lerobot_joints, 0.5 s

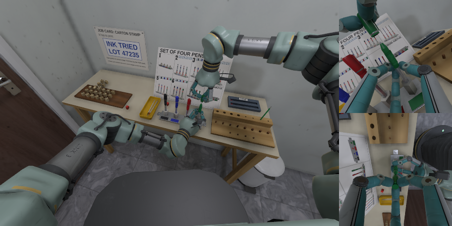R joints 103 32 -104 89 -110 99 74, 549 -178 185, 0 0 -100, -65 76 0, 10, tips 0 -14 132, 11 6 132, -11 6 132. L joints 67 2 -119 89 -16 -81 -127, 555 -174 86, 82 -57 1, -57 -82 0, 2, tips 0 15 146, 5 -2 145, -6 -3 145. Torso joints 362. Base. Camera 106 -6 594, 66 -3 -75, -5 -100 0
{"right_j1.pos": 103.1, "right_j2.pos": 32.0, "right_j3.pos": -104.4, "right_j4.pos": 88.9, "right_j5.pos": -109.6, "right_j6.pos": 99.5, "right_j7.pos": 73.7, "right_grip.pos": 7, "right_thumb_x.pos": 0.0, "right_thumb_y.pos": -13.6, "right_thumb_z.pos": 131.5, "right_index_x.pos": 11.5, "right_index_y.pos": 5.9, "right_index_z.pos": 131.9, "right_middle_x.pos": -10.7, "right_middle_y.pos": 6.5, "right_middle_z.pos": 132.1, "left_j1.pos": 66.7, "left_j2.pos": 2.0, "left_j3.pos": -119.0, "left_j4.pos": 89.1, "left_j5.pos": -15.8, "left_j6.pos": -80.7, "left_j7.pos": -126.7, "left_grip.pos": 1, "left_thumb_x.pos": 0.0, "left_thumb_y.pos": 15.5, "left_thumb_z.pos": 145.8, "left_index_x.pos": 4.6, "left_index_y.pos": -2.4, "left_index_z.pos": 145.4, "left_middle_x.pos": -5.6, "left_middle_y.pos": -2.6, "left_middle_z.pos": 145.3, "t1.pos": 362.1, "forward.pos": 0.0, "left.pos": 0.0, "turn_left.pos": 0.0}

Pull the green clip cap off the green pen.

{"right_j1.pos": 98.3, "right_j2.pos": 29.0, "right_j3.pos": -105.9, "right_j4.pos": 72.3, "right_j5.pos": -109.2, "right_j6.pos": 97.1, "right_j7.pos": 66.7, "right_grip.pos": 0, "right_thumb_x.pos": 0.0, "right_thumb_y.pos": -3.1, "right_thumb_z.pos": 124.1, "right_index_x.pos": -2.9, "right_index_y.pos": -0.6, "right_index_z.pos": 120.9, "right_middle_x.pos": 2.9, "right_middle_y.pos": -3.9, "right_middle_z.pos": 120.9, "left_j1.pos": 66.6, "left_j2.pos": 2.0, "left_j3.pos": -119.0, "left_j4.pos": 89.2, "left_j5.pos": -15.7, "left_j6.pos": -80.8, "left_j7.pos": -126.7, "left_grip.pos": 28, "left_thumb_x.pos": 0.0, "left_thumb_y.pos": 27.2, "left_thumb_z.pos": 146.3, "left_index_x.pos": 26.2, "left_index_y.pos": -12.9, "left_index_z.pos": 146.5, "left_middle_x.pos": -26.2, "left_middle_y.pos": -13.2, "left_middle_z.pos": 146.3, "t1.pos": 362.1, "forward.pos": 0.0, "left.pos": 0.1, "turn_left.pos": 0.0}
